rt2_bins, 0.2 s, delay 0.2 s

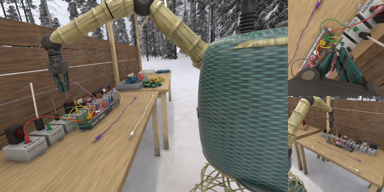R 877 -17 246, 3 -7 -100, 91 41 -1, 12. Base. Camera 251 591 368, 28 -92 -26, -96 -26 -9

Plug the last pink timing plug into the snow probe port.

0 135 133 107 104 115 143 255 128 128 128
